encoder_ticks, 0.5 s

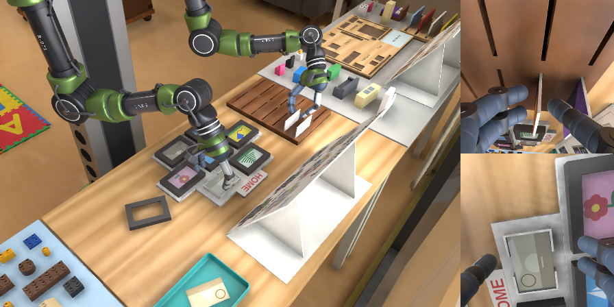R joints -22 -1 113 -18 -77 -154, 488 -94 66, -2 -1 -100, -99 10 2, 80, tips 0 -49 146, 12 48 147, -12 48 147. L joints 30 8 93 -134 80 -19, 521 308 53, -3 -57 -82, 100 -5 -1, 19, tips 0 19 146, 12 -18 147, -12 -17 146. Torso joints 592. Base. Camera 924 -625 839, -41 57 -71, 79 61 4
1801,2039,3328,1845,1175,296,80,0,-49,146,12,48,147,-12,48,147,2388,2140,3108,526,2956,1830,19,0,19,146,12,-18,147,-12,-17,146,592,0,0,2048

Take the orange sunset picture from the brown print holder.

1779,2066,3292,1855,1188,290,80,0,-49,146,12,48,147,-12,47,147,2388,2139,3109,527,2956,1830,20,0,19,146,12,-18,147,-12,-16,146,592,0,0,2048
